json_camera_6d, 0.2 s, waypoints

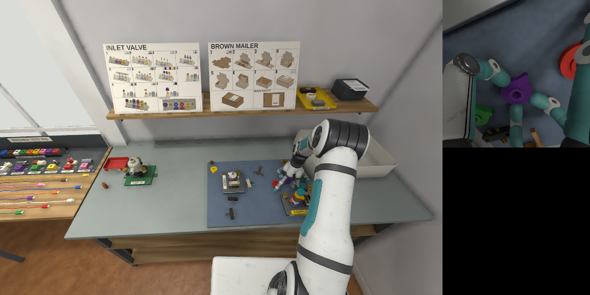R 383 191 1005, 0 71 70, -32 -67 67, 36, tips 0 -26 133, 111 -36 131, 15 21 133, -15 21 133, -109 -35 133. Base. Camera 857, 0 -71 -71
{"arm": {"position": [0.383, 0.191, 1.005], "rotation": [-0.949, 0.224, -0.223, -0.316, -0.668, 0.674], "gripper": 0.036, "thumb": [0.000, -0.026, 0.133], "index": [0.111, -0.036, 0.131], "middle": [0.015, 0.021, 0.133], "ring": [-0.015, 0.021, 0.133], "little": [-0.109, -0.035, 0.133]}, "base": [0.000, 0.000, 0.000]}

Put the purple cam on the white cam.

{"arm": {"position": [0.383, 0.187, 1.002], "rotation": [-0.949, 0.224, -0.222, -0.316, -0.668, 0.674], "gripper": 0.021, "thumb": [0.000, -0.021, 0.130], "index": [0.104, -0.034, 0.137], "middle": [0.013, 0.018, 0.130], "ring": [-0.013, 0.017, 0.130], "little": [-0.103, -0.033, 0.138]}, "base": [0.000, 0.000, 0.000]}
